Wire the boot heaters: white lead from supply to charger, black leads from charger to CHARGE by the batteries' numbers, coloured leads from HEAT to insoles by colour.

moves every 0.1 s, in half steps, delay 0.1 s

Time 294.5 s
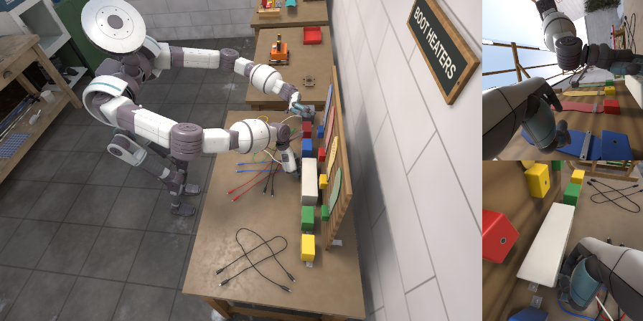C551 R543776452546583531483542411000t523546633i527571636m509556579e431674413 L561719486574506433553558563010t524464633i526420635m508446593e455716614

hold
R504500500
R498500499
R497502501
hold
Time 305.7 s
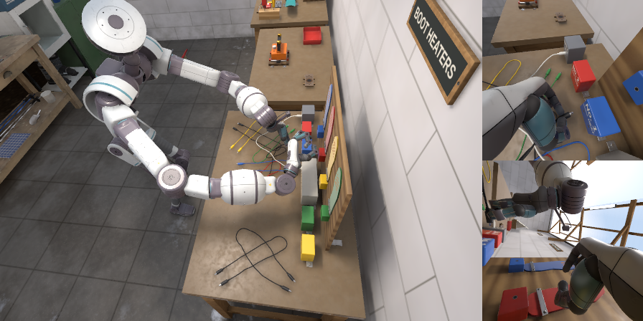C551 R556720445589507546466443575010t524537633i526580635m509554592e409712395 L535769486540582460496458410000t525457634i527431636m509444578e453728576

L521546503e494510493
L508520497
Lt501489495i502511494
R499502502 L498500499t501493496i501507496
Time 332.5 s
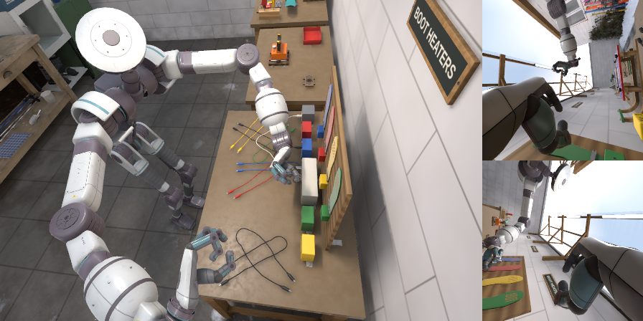C551 R476665312588506546465442574010t524536633i526580636m509555593e355677335 L530720394554506416567558547011t524464633i526420635m509446592e488677546

L504502502502498501500
L508508506505496502500
L516514514509494504500
L521520522514492504500e502500525
L526526531517490506500
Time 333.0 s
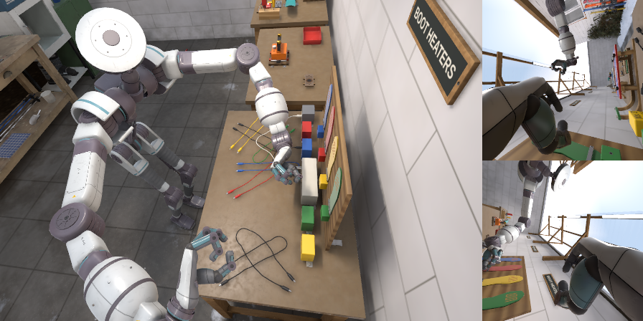C551 R476665312588506546465442574010t524536633i526580636m509555593e355677335 L532722395556510417565557550011t524464633i526420635m509446592e488677547

R499500502 L528534536521488507500
L529536543525486509500
L527546553528486510500e498492549
L524552563531486514500
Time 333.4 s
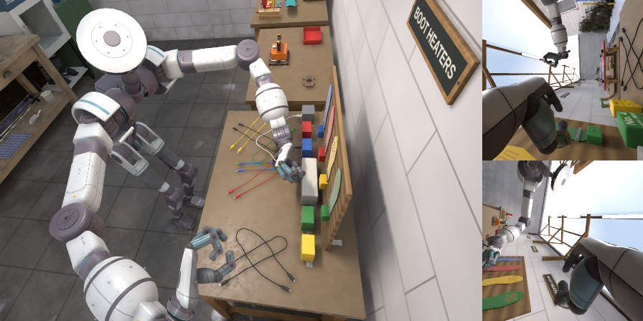C551 R476665312588506546465443574010t524536633i526580636m509555593e355678334 L538729403561524425557552563011t524464633i526420635m509446592e488675554

L524560574535484515500
L518560582537486516500e492488562
L505564592539488520500e490492566
L497564600540490522500e488486567
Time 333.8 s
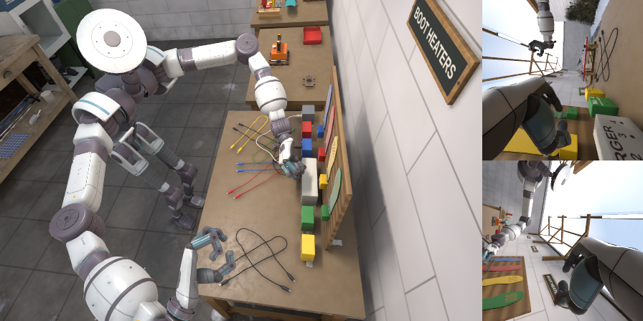C551 R476665312588506546465442574010t524536633i526580636m509555593e355678334 L542742418565546439545541579011t524464633i526420635m509446592e487674566

L485562607542492523500e486482566
L471560614543494526500e481484568
Re502492501 L456558618544496528500e482486569
L444552622544500528500e479488567
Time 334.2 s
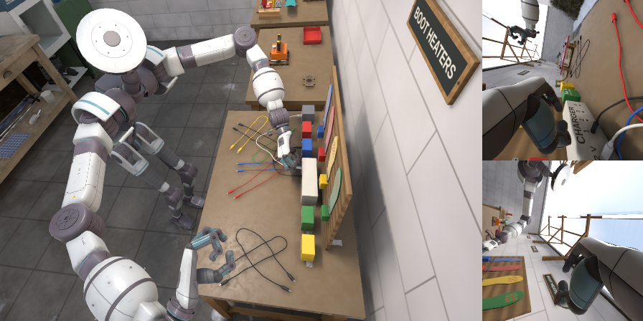C551 R476665312588506546465442574010t524536633i526580636m509555593e355678334 L539756440558570460535523591011t524464633i526420635m509446592e484671580

L432540623543504530500e476490568
L420538624542506534500e474496567
L412528623539508535500e473496565
L408516619537510534500e472496562
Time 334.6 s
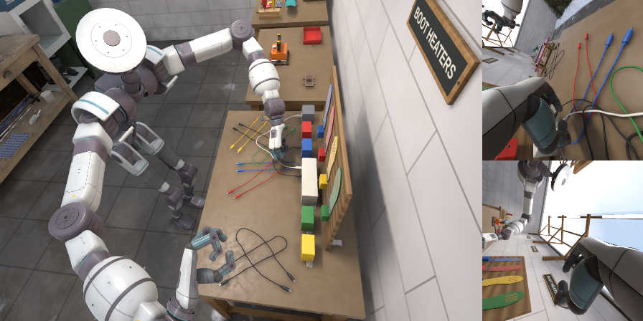C551 R476665312588506546465442574010t524536633i526580636m509555593e355677334 L524766467541589483534503594011t524464633i526420635m509446592e479669595

L404512617535512533500
L405498609531514534500
L406492603529516533500
L409486595526518531500
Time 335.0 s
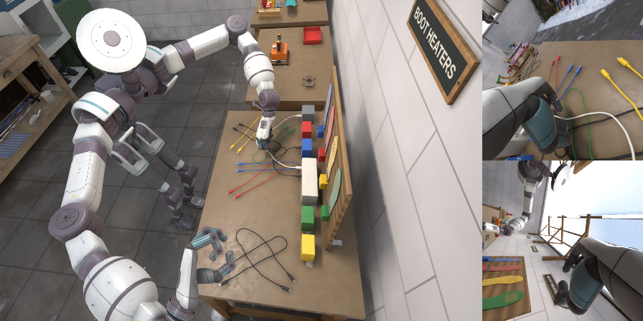C551 R476665312588506546465442574010t524536633i526580636m509555593e355677334 L504769491519598502543490590011t524464633i526420635m509446592e472669608

L414480589522518529500
L422480581520516529500
L431478572519514526500
L440478561516514523500
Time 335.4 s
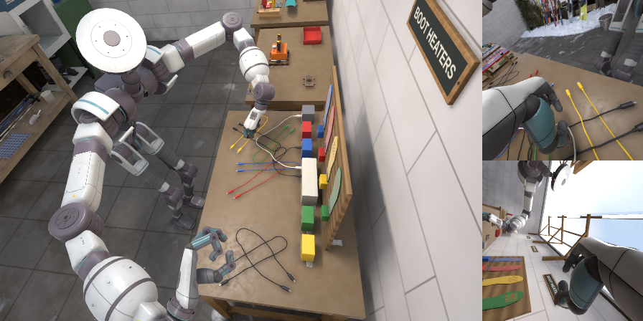C551 R476665312588506546465442574010t524536633i526580636m509555593e355677334 L485765510501599515556487582011t524464633i526420635m509446592e466668618

L449478550512512518500
L460482541511510516500
L468486532507508514500
L480492520505506509500
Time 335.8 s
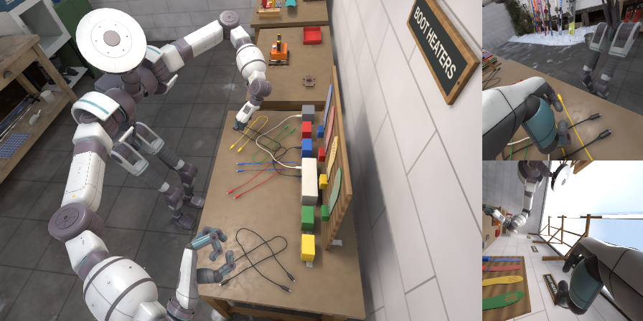C551 R476665312588506546465442574010t524536633i526580636m509555593e355677334 L473761522490597523565489575011t524464633i526420635m509446592e462668623

L491496509504502506500
L497498503
L500500500
hold
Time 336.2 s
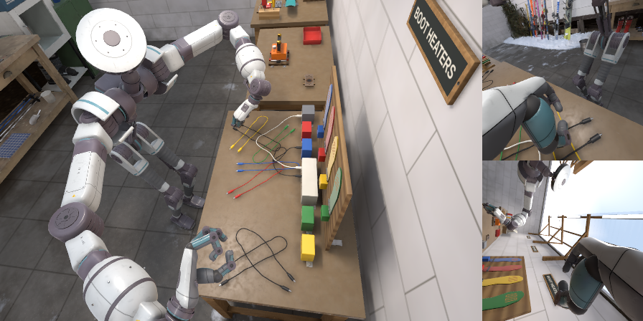C551 R476665312588506546465442574010t524536633i526580636m509555593e355677334 L470759525486596526567490574011t524464633i526420635m509446592e462669624

hold
L496506505
L491512509
L485520513
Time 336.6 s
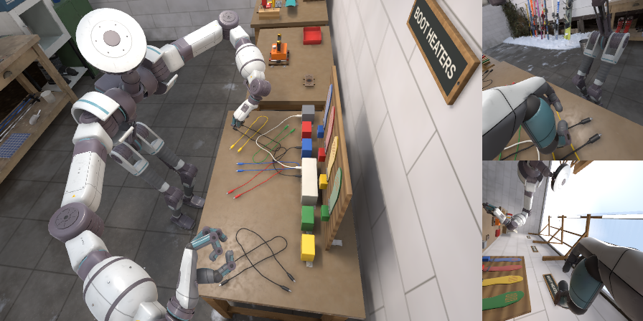C551 R476665312588506546465442574010t524536633i526580636m509555593e355677334 L469760525486596526567490574011t524464633i526420635m509446592e461669624

L482526516
L481532518
L481534518
L482534516
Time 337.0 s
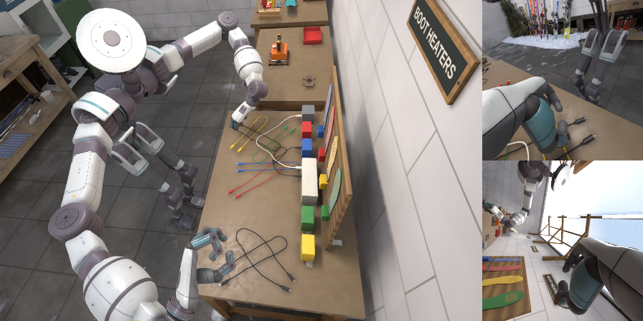C551 R476665312588506546465442574010t524536633i526580636m509555593e355677334 L466766528486596526567490574011t524464633i526420635m509446592e460671627

L483536514
L485536513
L485538513
L487538514
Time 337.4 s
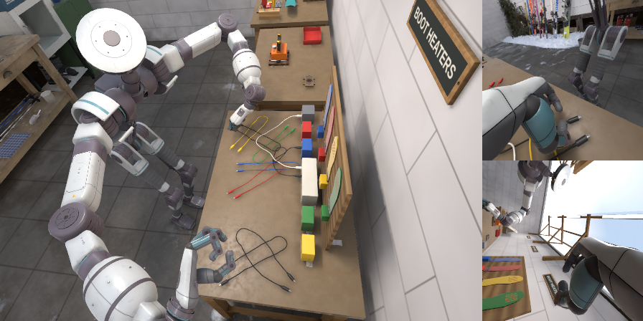C551 R476665312588506546465442574010t524536633i526580636m509555593e355677334 L462773531486595526567490574011t524464633i526420635m509446592e458674629

L489538510
L492536508498500499500
L495532506
L497524503
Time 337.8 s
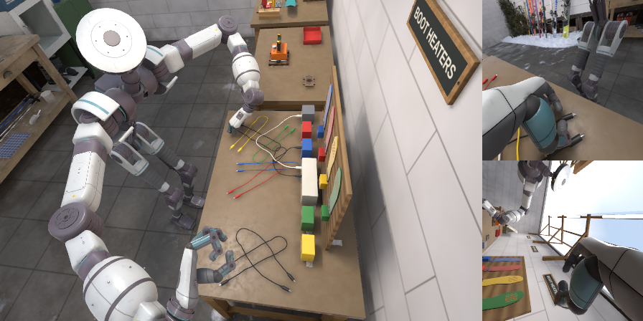C551 R476665312588506546465442574010t524536633i526580636m509555593e355677334 L460781533486596526567490574011t524464633i526420635m509446592e458677629

L497514501
L500506500
hold
hold
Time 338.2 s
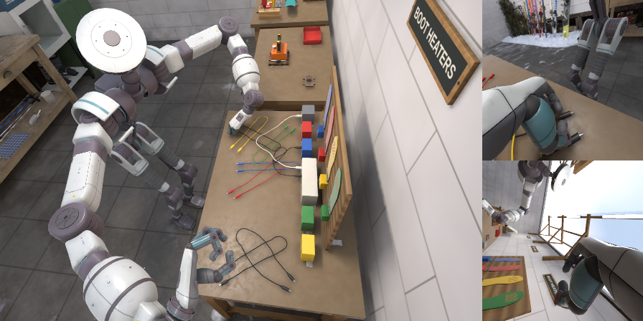C551 R476665312588506546465442574010t524536633i526580636m509555593e355677334 L460784534486596526567490574011t524464633i526420635m509446592e458678629

L500502500
L500504500
hold
L500506500i499500501
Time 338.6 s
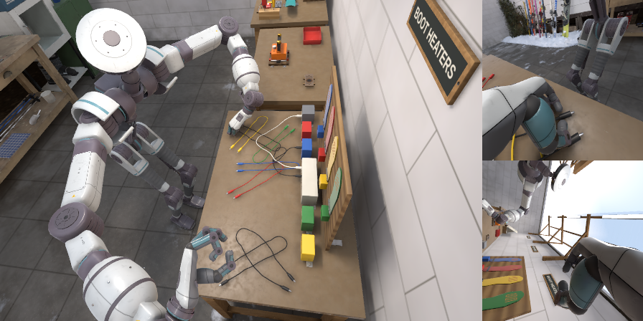C551 R476665312588506546465442574010t524536633i526580636m509555593e355677334 L460784534486596525567490574011t524464633i526420635m509446592e458678629

hold
Lt499499500
hold
hold
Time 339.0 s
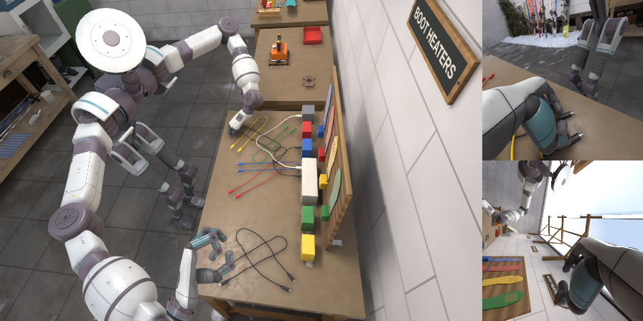C551 R476665312588506546465442574010t524536633i526580636m509555593e355677334 L460784533486596525567490574010t524464633i526421635m509446592e458679629

hold
hold
Lt500497500i500502501
Lt500496500i500504501
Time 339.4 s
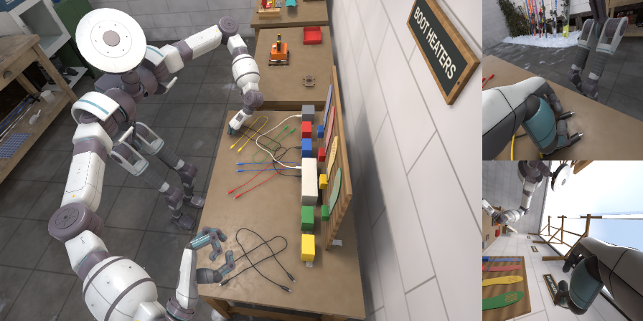C551 R476665312588506546465442574010t524536633i526580636m509555593e355677334 L460784533486596525567490574010t524463633i526421635m509446592e458679629

Lt500496500
Lt500496500i500505500
L503506503i500505500
Lt500497500i500505500
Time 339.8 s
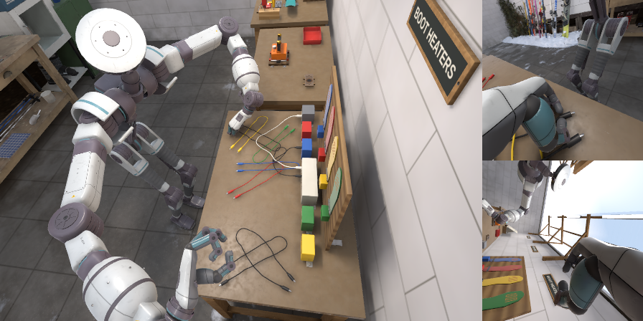C551 R476665312588506546465442574010t524536633i526580636m509555593e355677334 L460784533486596525567490574003t524459634i527425635m509446592e458679629

Lt500497500i500504501
Lt500497500i500504501
Lt500499498i500502499
Lt501495496i501506496m500500497
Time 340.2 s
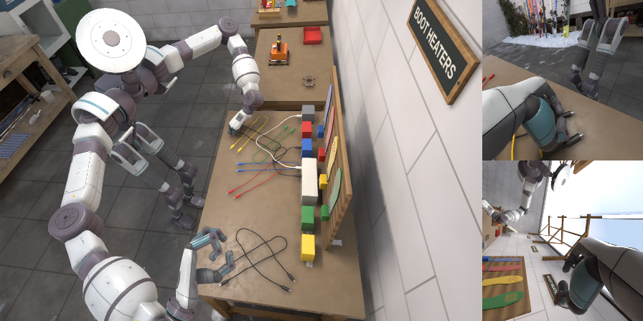C551 R476665312588506546465442574010t524536633i526580636m509555593e355677334 L460784533486596525567490574000t524457634i527428636m509446592e458679629

Lt502490494i502509494m500501496
Lt502489495i502510495
L500496500i502510496m500500496
L500488500m500500496
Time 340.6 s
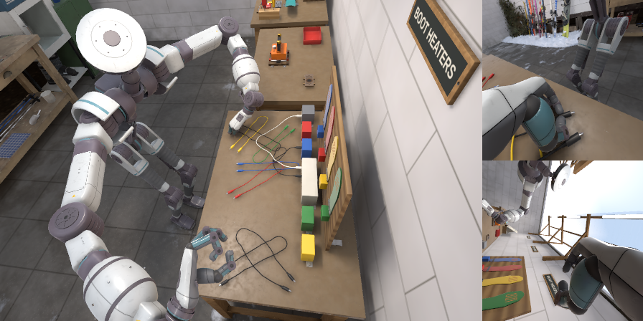C551 R476665312588506546465442574010t524536633i526580636m509555593e355677334 L460784534486596525567490574000t524455632i527429634m509446589e458679629

L500474500t501491496i501509496m500500496
L500460500t501495498i501505498m500500496
L500454500t500496499i500504498m500500496
L500458500i501504498m500500496
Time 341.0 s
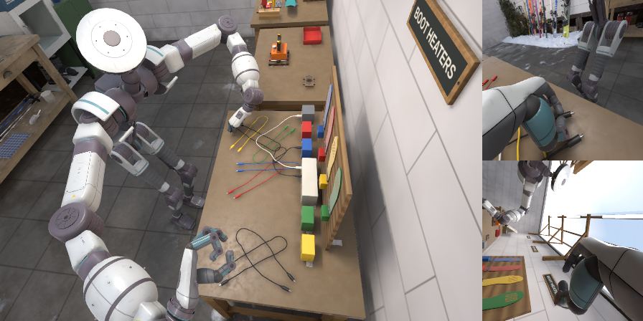C551 R476665312588506546465442574010t524536633i526580636m509555593e355677334 L460778534486596525567490574000t524456632i527430635m509446584e457677631

L500472500m500500497
L502486501t501496498m500499497
hold
hold
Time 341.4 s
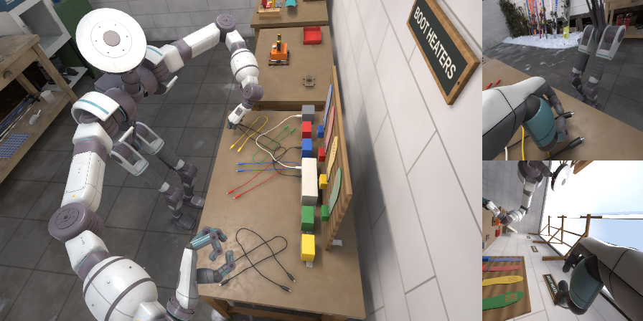C551 R476665312588506546465442574010t524536633i526580636m509555593e355677334 L460773534486596525567490574000t524456633i527429635m509445579e455676632

hold
R508504517 L494496475
R518510534 L487492446
R531520558 L477486409
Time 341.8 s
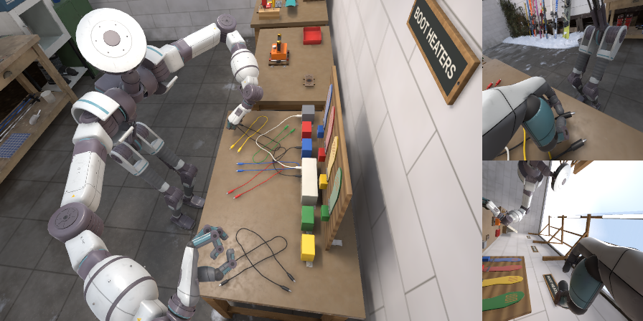C551 R477665314588506546465443574010t524536633i526580636m509555593e354677334 L459773531486596525567490574000t524456633i527429635m509445579e456676631

R538530572 L472480382e569486408
R544532583 L468474365500502500500e576480394
R543530585 L469472363t501493497i501506497m500499500e572480383
R544530588 L468468365498504499500t501492497i501507497e564482382
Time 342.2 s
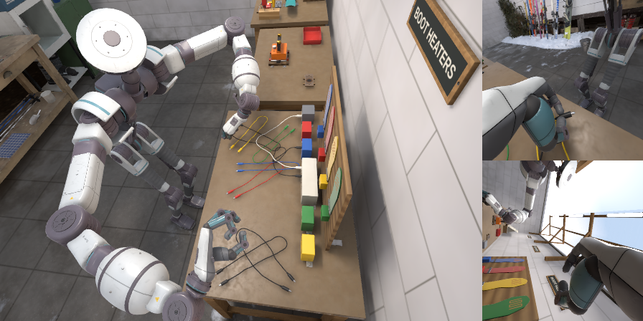C551 R485671329589506546465442574010t524536633i526580636m509555593e351679334 L454768507486595527568489573000t524456633i527430635m509445579e469673614

R543528589 L471462369498506499500t502491496i502509496e556478374
R543530589 L470456371498510499500t502490496i502510495
R542530587 L474452372499512497500t502489495i502511494
R544530588e523508503 L475442375499514497500t502490496i501510495
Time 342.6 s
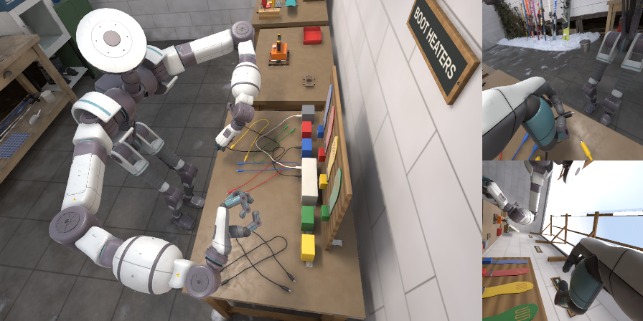C551 R494677347589506546465443574010t524536633i526580636m509555593e352681334 L448760480489595528571489569000t524455633i528430635m509444579e481669588

R544528588e522506505 L479434379501516498500t501491496i501509495
R543526589e528508506 L482422387501520498500t501495498i500505497m500500499
R542528589e527514508 L484416392499522497500
R542530589e535514509 L488408398496524494500t501493497i501507496
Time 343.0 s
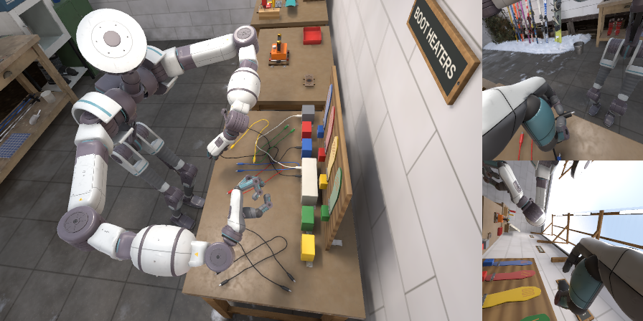C551 R503683365588506546465442574010t524536633i526580636m509555593e357683335 L445746456494595530580487559000t524456633i527430635m509444578e487663561

R542528587 L493402403493526490500t501492497i501508496
R544530588 L499396410489528486500t501491496i502509495m500500501
R544528588 L503394416484528482500t501490495i502510494
R544528588e545516516 L507390420480528476500t502489495i503512494
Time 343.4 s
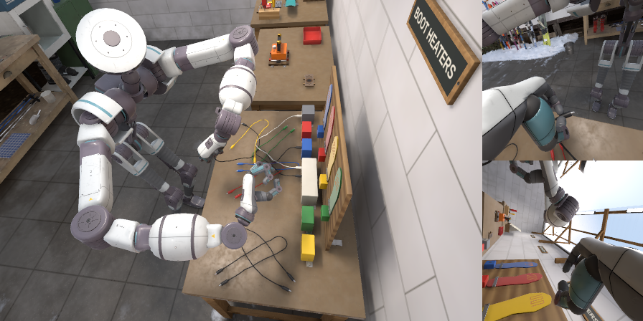C551 R512689383588506546465442574010t524536633i526580636m509555593e364687337 L444725436506597524588483544000t524455633i527430635m509444578e485653540

R543528589e549514518 L509388425477530472500
R542528587 L513388431474532469500t502488495
R542528587 L516390435472530464500i500512493e467422472
R542528587 L519390438472528459500e463418479
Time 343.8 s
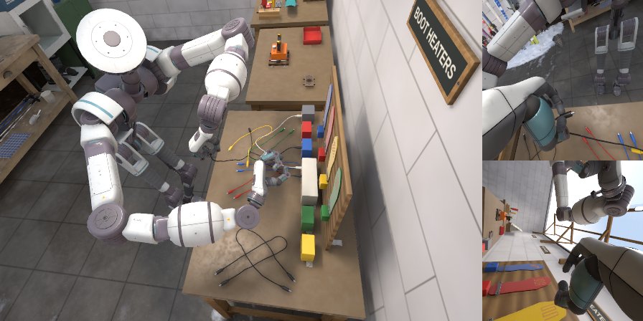C551 R521695401588506546465442574010t524536633i526580636m509555593e374690341 L447703420529596505591471528000t525455633i530430635m509444579e480640530

R542528587 L522390442471528457500e464422488
R542530587 L524392445472528455500e465430495
R544530588 L527394444471528452500e465434500
R544530588500500500500 L529396445472526450500e463436499
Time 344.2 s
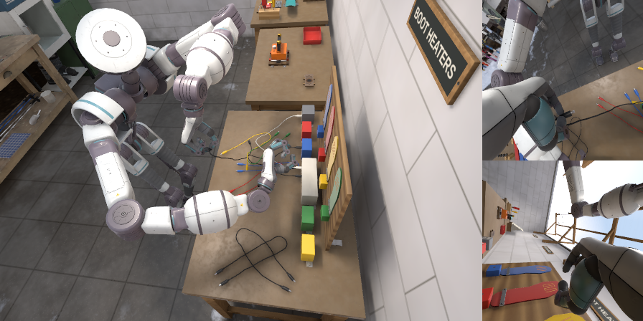C551 R530700419588506546465443574010t524536633i526580636m509555593e384695347 L453680407555581479584448519000t525455633i527430635m509444579e473624527

R544526588 L531394446474524449500e462438501
R542528587 L534394449477522448500e462442503
R542530587 L538394449478520446500e463448499
R542528587 L542394451480518447500e471462496
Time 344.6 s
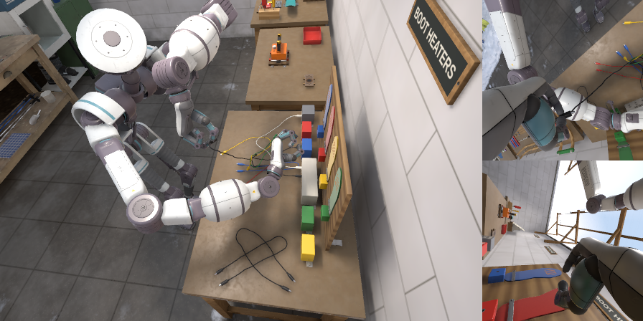C551 R539707437588506547465442574010t524536633i526580636m509555593e396701355 L460657396573553457564425517000t525455633i527430635m509444579e465612526

R544526588 L544394450483516449500e486484487
R544532588 L552396453488514449500e485486485
R545530586 L558394454492512450500e489494480
R545530586 L562396460497512453500e494500480
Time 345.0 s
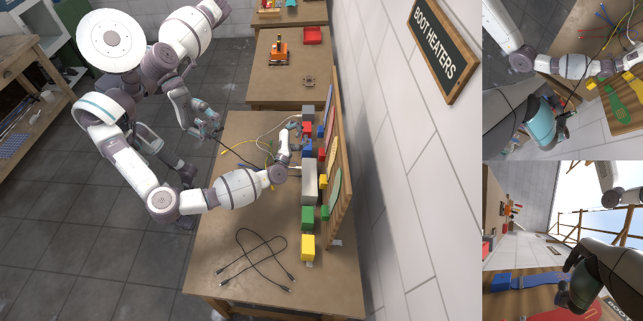C551 R549712455588506547465442574010t524536633i526580636m509555593e407706365 L470633385581520445535408519000t525455633i527430635m509444579e461606523

R543528585 L567404468502510457500e492498483
R538526581 L567424486504508467500
R534524572 L563448502507506475500
R526516551 L552470512506504483500
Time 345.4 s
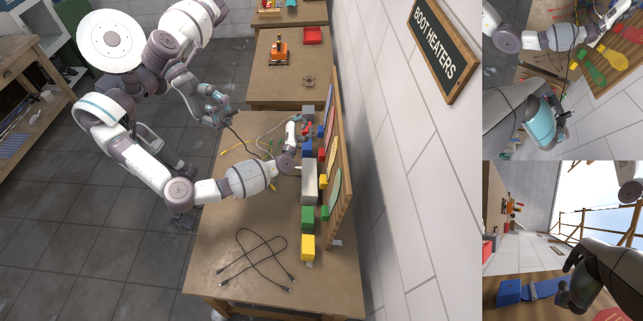C551 R557718472588506547465442574010t524536633i526580636m509555593e418711378 L483615380579500439512402515000t524455633i527430635m509444579e459605520

R517510531 L536488514503502488500
R506504511 L518498508
R500500504 L506500501
hold
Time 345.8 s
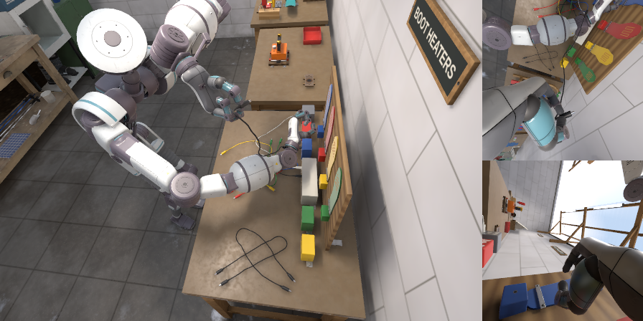C551 R560720478588507546465442574010t524536633i526580636m509555593e422713385 L490611382578496438505401513000t524455633i527430635m509444579e459605523

hold
hold
hold
hold
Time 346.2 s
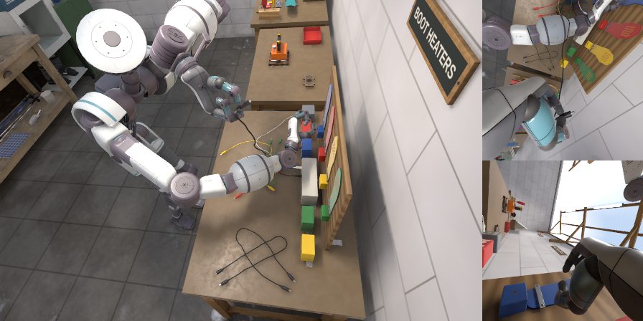C551 R560720478588507546465442574010t524536633i526580636m509555593e422713385 L490611382578496438505401513000t524455633i527430635m509444579e459605523

R498500499
hold
hold
hold
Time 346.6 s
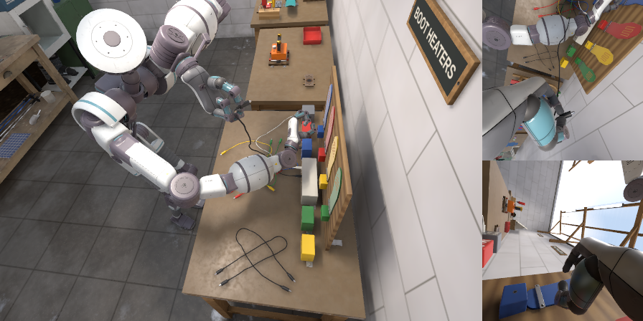C551 R560720478588506546465442574010t524536633i526580636m509555593e422713385 L490611382578496438505401513000t524455633i527430635m509444579e459605523

hold
hold
hold
hold
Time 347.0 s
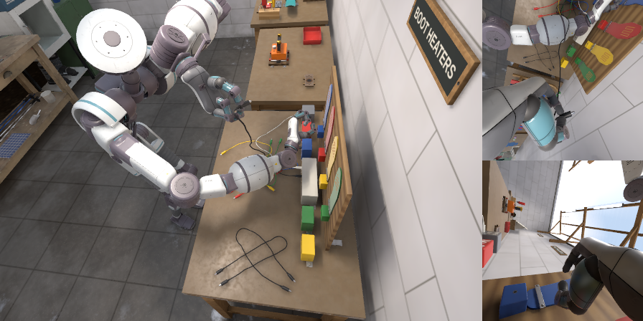C551 R560720478588507546465442574010t524536633i526580636m509555593e422713385 L490611382578496438505401513000t524455633i527430635m509444579e459605523

hold
hold
hold
hold
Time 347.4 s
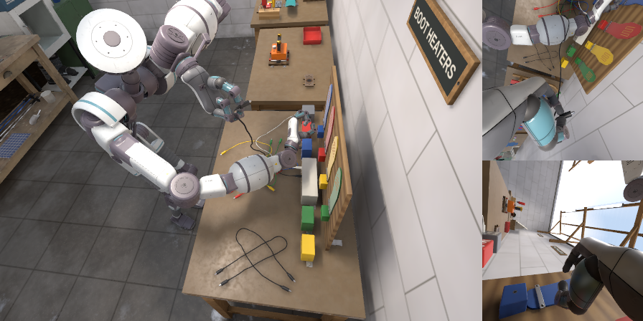C551 R560720478588506546465442574010t524536633i526580636m509555593e422713385 L490611382578496438505401513000t524455633i527430635m509444579e459605523

hold
hold
hold
Lt502489495i503512492
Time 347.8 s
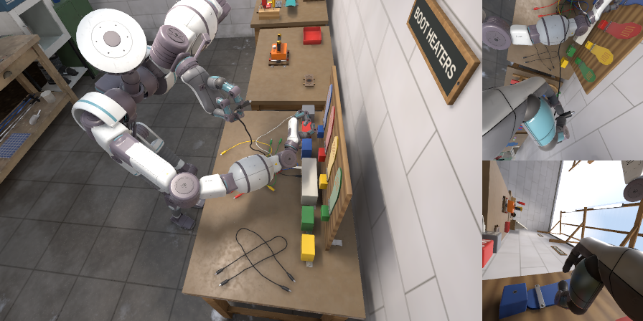C551 R560720478588506546465442574010t524536633i526580636m509555593e422713385 L490611382578496438505401513000t524455633i527430635m509444579e459605523

hold
hold
hold
hold
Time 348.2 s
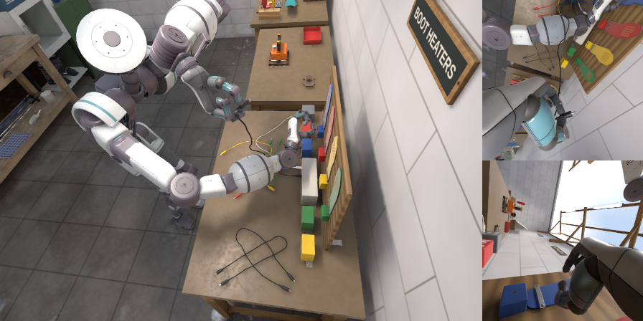C551 R560720478588506546465442574010t524536633i526580636m509555593e422713385 L490611382578496438505401513000t525455633i529430635m509444579e459605523

hold
R499500497
R498498479
R495494458
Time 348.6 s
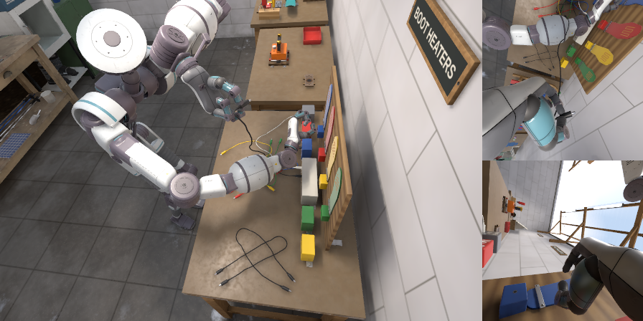C551 R560720477588507546465442574010t524536633i526580636m509555593e422713385 L490611382578496438505401513000t525455633i529430635m509444579e459605523

R490490425e480478462
R486488404e473470453
R486486389
R485488391
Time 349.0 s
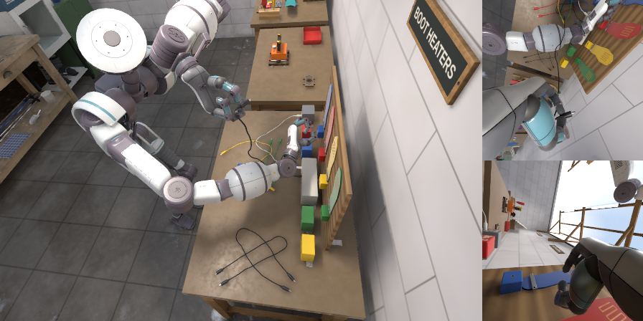C551 R558718461588506546465442574010t524536633i526580636m509555593e418710378 L490611382578496438505401513000t525455633i529430635m509444579e459605523

R487488391
R487488391
R487488391
R485486391e474474469
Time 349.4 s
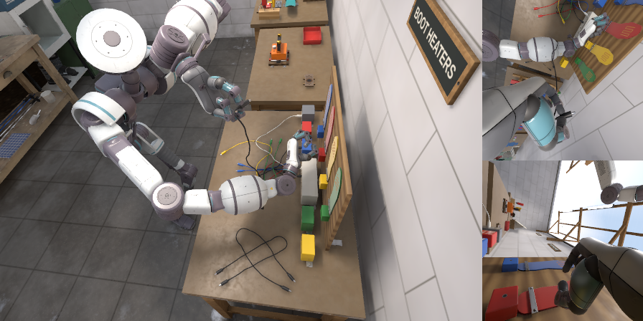C551 R555715439588506546465442574010t524536633i526580636m509555593e411706369 L490611382578496438505401513000t525455633i529430635m509444579e459605523

R485486391
R486486389
R487490391
R489486392
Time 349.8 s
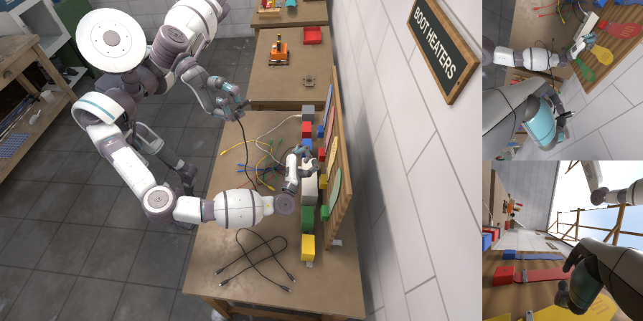C551 R551713416588506546465442574010t524536633i526580636m509555593e406702363 L489612382578496438505401513000t525455633i529430635m509444579e459605523

R489488403e492482488
R488490414
R491492437
R496494459
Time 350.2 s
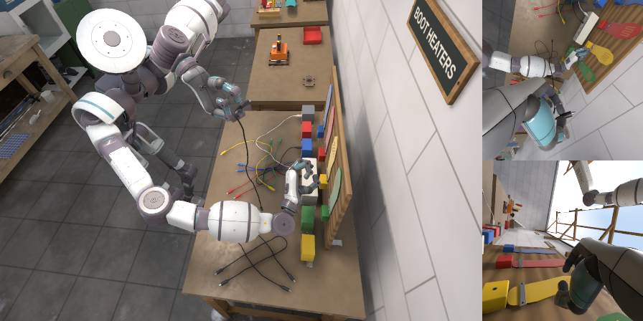C551 R549710397588506546465442574010t524536633i526580636m509555593e404699361 L490612382578496438505401513000t525455633i529430635m509444579e459605523

R501498483
hold
hold
hold
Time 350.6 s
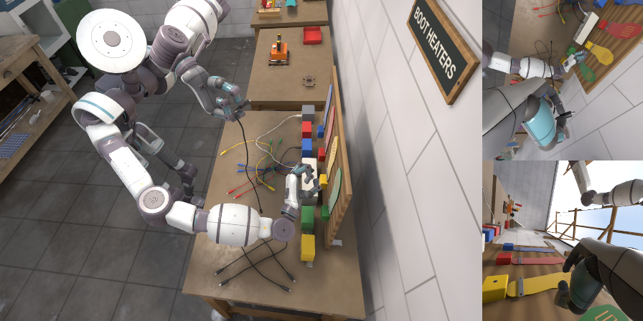C551 R549710394588506547465442574010t524536633i526580636m509555593e404698361 L490611382578496438505401513000t525455633i529430635m509444579e459605523

R498500499
hold
hold
hold
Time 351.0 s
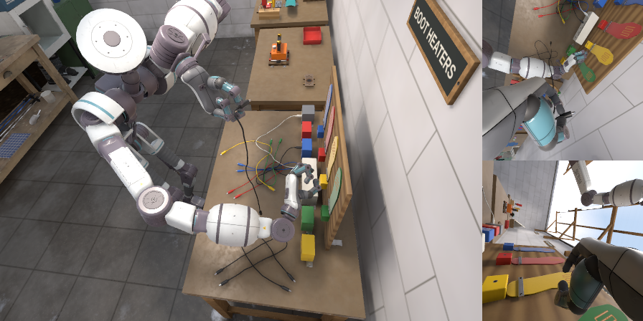C551 R549710393588506546465442574010t524536633i526580636m509555593e404698360 L490611382578496438505401513000t525455633i529430635m509444579e459605523

hold
hold
Lt503489496i501513492
hold
